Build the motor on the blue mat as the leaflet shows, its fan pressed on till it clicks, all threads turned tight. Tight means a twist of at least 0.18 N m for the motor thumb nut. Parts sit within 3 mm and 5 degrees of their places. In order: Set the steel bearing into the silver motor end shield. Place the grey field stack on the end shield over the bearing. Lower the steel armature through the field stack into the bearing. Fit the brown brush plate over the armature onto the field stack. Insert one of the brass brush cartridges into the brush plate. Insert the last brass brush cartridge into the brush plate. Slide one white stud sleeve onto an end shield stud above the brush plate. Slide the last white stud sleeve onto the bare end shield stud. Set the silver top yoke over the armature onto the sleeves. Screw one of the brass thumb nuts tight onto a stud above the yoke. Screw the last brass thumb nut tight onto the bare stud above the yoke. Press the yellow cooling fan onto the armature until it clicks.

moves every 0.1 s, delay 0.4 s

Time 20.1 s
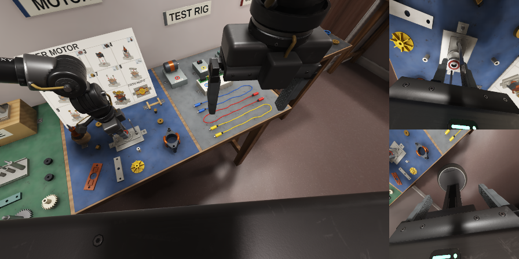C559 R522558297500600500600500508110e585482307 L429644334509599505452500588031e376542307

L499507501
L500510500
L500512500
L500512500
L500510500
L500507500
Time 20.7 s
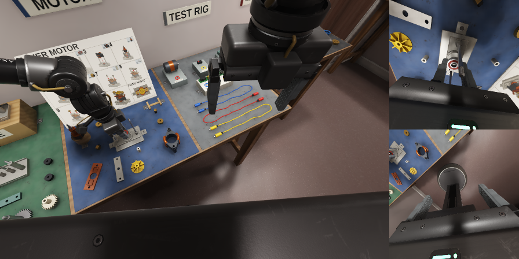C559 R522558297500600500600500508110e585482307 L428645334510599505452500588031e376543307

L500504500
hold
hold
hold
L500500501
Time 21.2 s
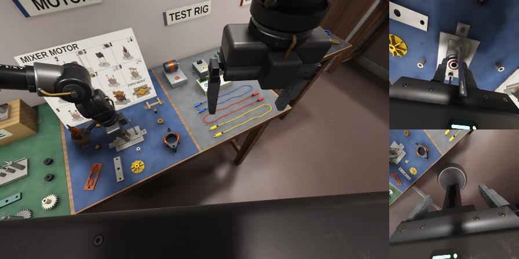C559 R522558297500600500600500508110e585482307 L428650334509599505452500588031e376547308

hold
hold
hold
L500500500
hold
hold
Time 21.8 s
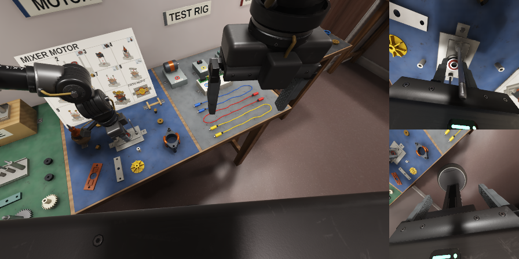C559 R522558297500600500600500508110e585482307 L428651334509599505452500588031e376547308

hold
L500500500500500500510
L500500500500500500509
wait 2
L500498500500501500500
L500490500500505500500
L501480500501510500500
L501465500501520501500
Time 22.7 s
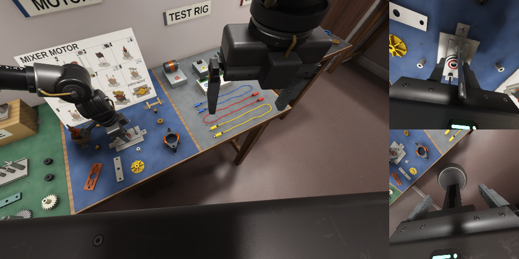C559 R522558297500600500600500508110e585482307 L428651334509599505452500588040e376547308

L501454499501528501500
L502447499502533501500e500457492
L507447498502535502500e504458494
L521455497501536502500e517463503
L537468496501536502500
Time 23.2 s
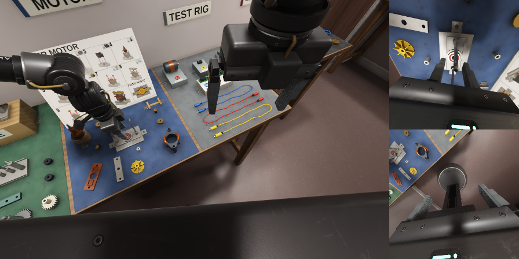C559 R522558297500600500600500508110e586482307 L428640334510599504470499596040e376541306

L548486495501535503500
L553500495501535503500
L553514494501535503500
L551523495501536503500e556510528
L547530495501536503500e557515525
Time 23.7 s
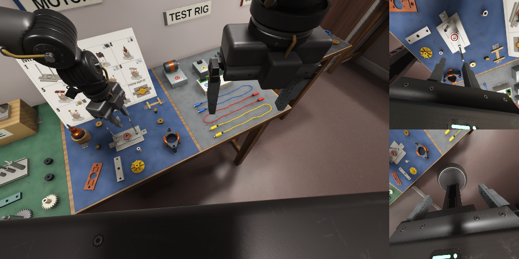C559 R522558297500600500600500508110e586482307 L438619333509600502531496595040e381523307

L542533495501534503500e554520521
L537532495501530502500e547520515
L531528497501525502500e541519511
L522520498501515501500
L514512499501507501500
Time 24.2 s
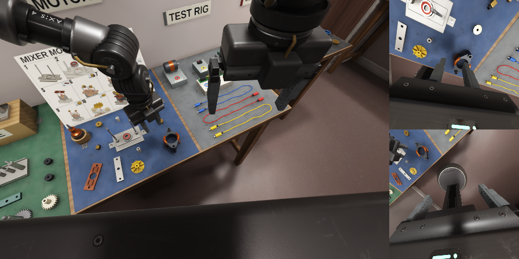C559 R522558297500600500600500508110e585482307 L463628330503600499581498559040e408525321

L506507499
L502502500500501500500
hold
hold
L500499499500500500540
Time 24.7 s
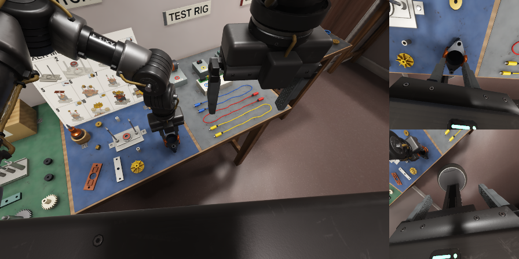C559 R522558297500600500600500508110e585482307 L475639329499600500595501532040e426533326

L500500499500500500540
L500500500500500500540
L500500500500499500527
hold
hold
hold
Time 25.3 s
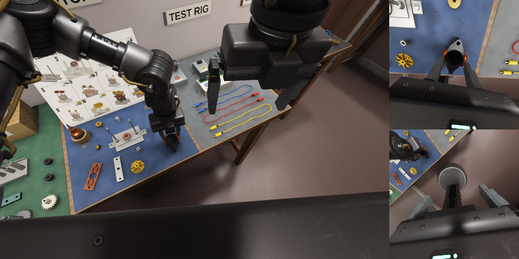C559 R522558297500600500600500508110e585482307 L476640329500600500595501531055e427534326

L500503500
L499509500
L499516501
L499520501
L499519501
L500515500
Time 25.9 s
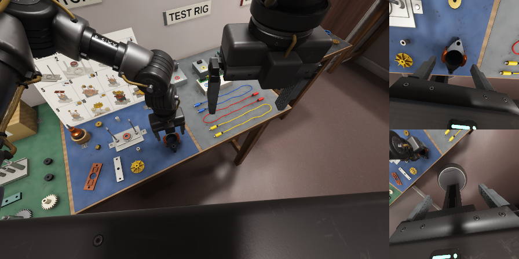C559 R522558297500600500600500508110e585482307 L476640329499600500595501532082e427534326

L500509500
L500504500
hold
L500500500
hold
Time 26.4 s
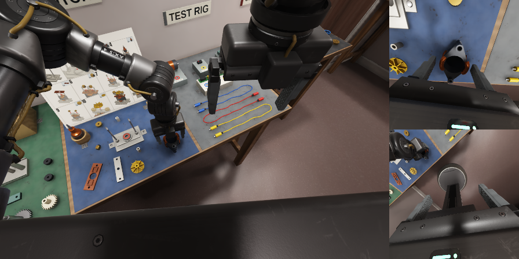C559 R522558297500600500600500508110e585482307 L475648330499600499595501532082e428541327

L500500500500500499470
hold
hold
hold
hold
hold
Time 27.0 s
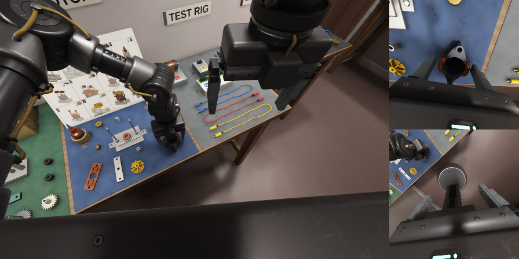C559 R522558297500600500600500508110e585482307 L475649330500600500595500532082e427542327

L499498500500501500500
L498491500500504501500
L494482501500509501500
L488473501501516500500e488473496
L481467501501522500500e481466493
L475466502500526500500e477466491
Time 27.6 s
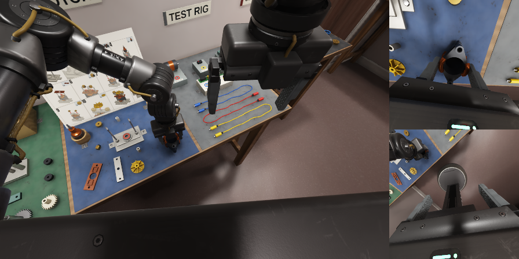C559 R522558297500600500600500508110e585482307 L475649330500600500595500532064e427542327

L471468503500528500500e473469489
L469470503500528500500e472470487
L469470503500528500500e472471485
L469469502500528500500e472472483
L469469503500529500500
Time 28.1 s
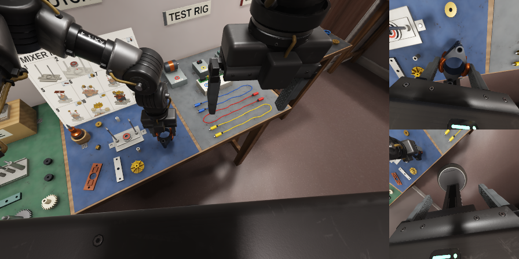C559 R522558297500600500600500508110e585482307 L468637330500600500600500502064e420530325

L469471503500528500500e468484482
L468473503500528500500e467488481
L465479503500528501500e468491481
L463486504500528501500e466497482
L465496503500525500500e469507486
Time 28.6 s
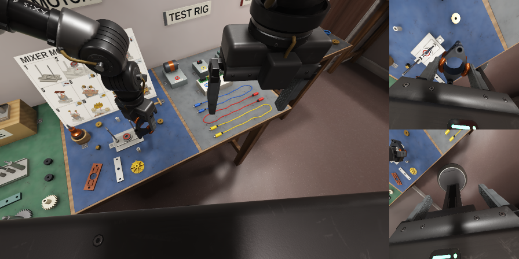C559 R522558297500600500600500508110e585482307 L453623332500600500589500455064e406516317

L469503503500520500500e474510489
L477506502500513500500
L484505501500507500500e487509495
L493502500e492508498
Le496504499
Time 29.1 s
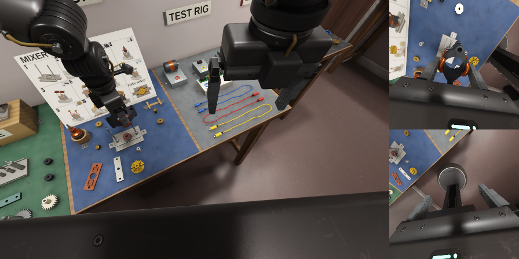C559 R522558297500600500600500508110e585482307 L435614333500600500558500419064e389514308

hold
L501498500
hold
L500499500
L500501500
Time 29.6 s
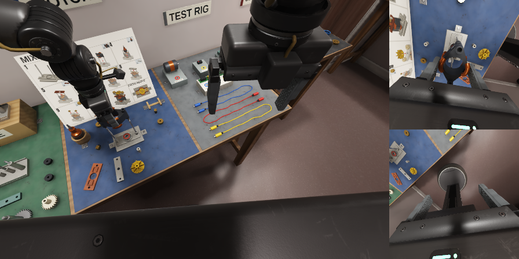C559 R522558297500600500600500508110e586482307 L428617334500600500548500412064e383518305

L500504500
L501506500
L501509500
L500512499
L500519499
L500525500
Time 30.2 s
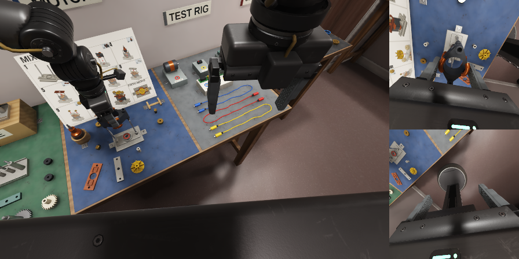C559 R522558297500600500600500508110e585482307 L428618334500600500548500412064e383519306

L500531500
L500532499e498531507
L500529499
L500524499
L500517500
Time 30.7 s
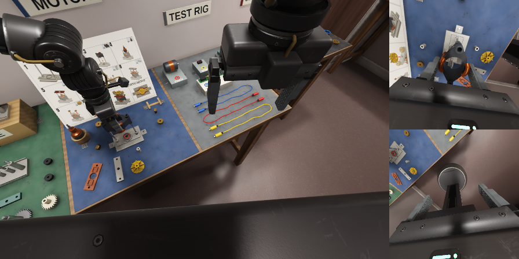C559 R522558297500600500600500508110e585482307 L428627334500600500548500412064e383525309

L500511500
L501505499
hold
hold
L500498500500500500512
